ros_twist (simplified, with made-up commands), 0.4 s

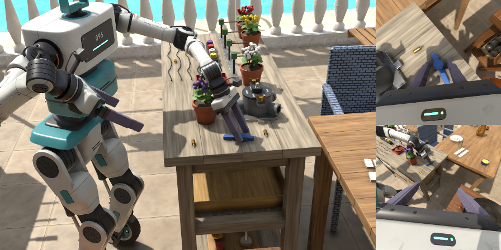R 457 -401 342, 39 64 -66, 81 -58 -9, 128. L 639 83 24, 45 -5 -89, -10 -100 0, 57. Base. Camera 1027 -1328 932, -34 79 -51, 93 36 -5

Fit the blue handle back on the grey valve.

right_twist: {linear: {x: 0.000, y: 0.000, z: 0.000}, angular: {x: 0.00, y: 0.00, z: 0.00}}
right_gripper: {position: 0.128}
left_twist: {linear: {x: -0.002, y: 0.000, z: -0.012}, angular: {x: 0.00, y: 0.00, z: 0.00}}
left_gripper: {position: 0.000}
cmd_vel: {linear: {x: 0.000, y: 0.000}, angular: {z: 0.000}}
